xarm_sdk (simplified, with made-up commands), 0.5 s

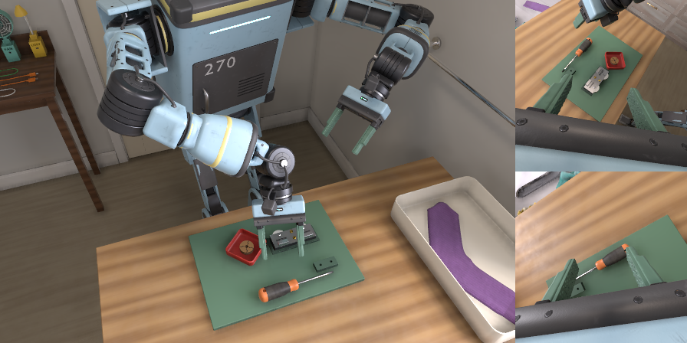R 586 -156 174, 51 -20 -84, -46 -88 -8, 70. L 459 90 296, 18 -74 -65, -97 -24 1, 80. Base. Camera 993 -450 942, -61 35 -72, 51 86 -1
right.set_servo_cartesian([586.2, -156.4, 173.8, -174.8, -33.0, -30.4])
right.set_gripper_position(542)
left.set_servo_cartesian([458.7, 90.5, 295.9, 179.0, -49.5, -75.2])
left.set_gripper_position(621)
base.move(0.0, 0.0, 0.0)

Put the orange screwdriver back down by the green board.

right.set_servo_cartesian([581.5, -159.2, 198.1, -180.6, -39.8, -10.9])
left.set_servo_cartesian([458.5, 90.5, 295.8, 179.0, -49.5, -75.2])
base.move(0.0, -0.1, 0.0)
